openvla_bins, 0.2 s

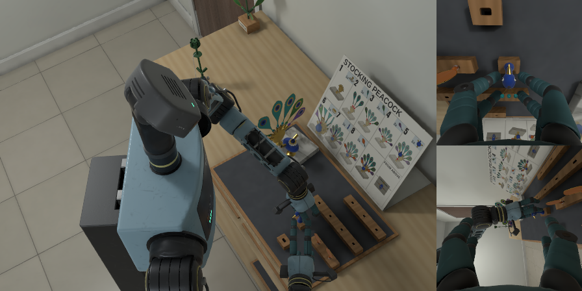R 228 254 1619, 15 -66 74, 17 75 63, 112, tips 19 -66 131, 19 66 131, -19 66 131, -19 -66 131. L 268 203 1845, 28 52 81, -49 -65 58, 26, tips 19 21 131, 19 -21 131, -19 -21 131, -19 21 131. Base. Camera 1669, -14 -61 -78

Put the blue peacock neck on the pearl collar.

128 128 128 128 128 128 255 128 128 128 128 128 128 128 128 128 128 128 128 128 128 128 128 128 128 59 128 128 128 128 128 128 128 128 128 128 128 128 128 128 128
